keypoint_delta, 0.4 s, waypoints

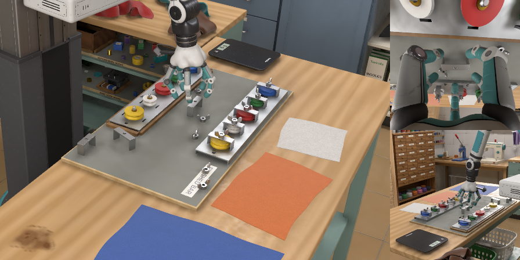R 52 920 1687, 15 99 -7, 97 -13 22, 79, tips 0 -48 147, 45 -15 147, 28 38 146, -28 38 146, -45 -15 147. Camera 997, 4 53 85, 100 -7 0

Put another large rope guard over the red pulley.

R499531501507499500498499499t500500500i500500500m500500500r501500500l500500500
